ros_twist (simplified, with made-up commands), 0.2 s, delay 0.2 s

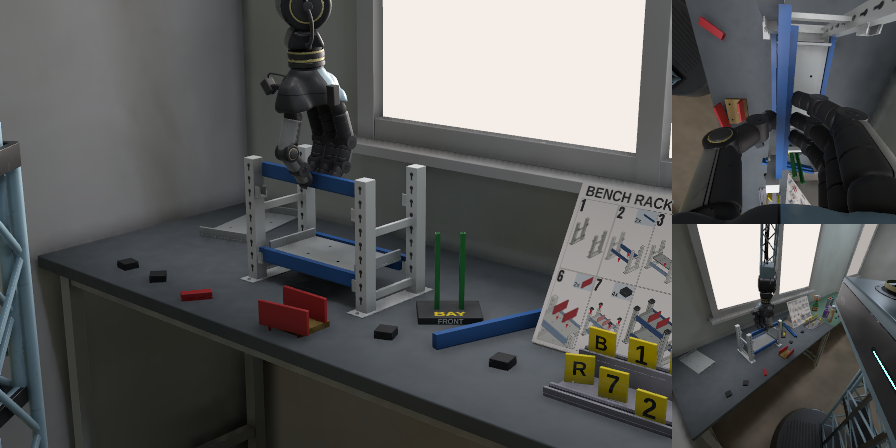R 475 -424 210, 5 -3 -100, 82 -57 6, 14, tips 0 -20 175, 30 17 178, 0 17 178, -30 17 178. Camera -1200 -755 604, 95 17 -27, 17 -99 -1

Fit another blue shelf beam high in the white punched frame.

twist: {linear: {x: -0.016, y: 0.012, z: -0.013}, angular: {x: 0.00, y: 0.00, z: 0.00}}
gripper: {position: 0.000}
thumb: {thumb_x: 0.000, thumb_y: 0.000, thumb_z: 0.000}
index: {index_x: 0.000, index_y: 0.000, index_z: 0.000}
middle: {middle_x: 0.000, middle_y: 0.000, middle_z: 0.000}
ring: {ring_x: 0.000, ring_y: 0.000, ring_z: 0.000}
